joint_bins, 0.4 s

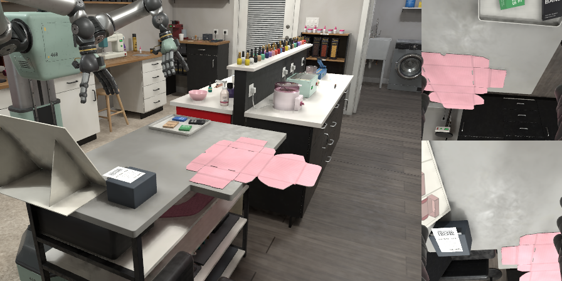R joints 130 36 -115 127 -71 16 87, 461 -157 279, 17 0 -99, -1 100 0, 126, tips 0 -76 145, 23 74 147, 0 74 147, -23 74 147. L joints 133 60 -118 124 -76 3 62, 524 299 306, 38 0 -93, 0 100 0, 126, tips 0 76 145, 23 -74 147, 0 -74 147, -23 -74 147. Torso joints 752. Base. Camera 1394 -1099 588, -42 84 -36, 89 45 1

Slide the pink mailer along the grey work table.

127 128 129 128 127 128 128 255 128 128 128 128 128 128 128 128 128 128 128 128 128 128 128 128 128 127 128 255 128 128 128 128 128 128 128 128 128 128 128 128 102 128 128 128
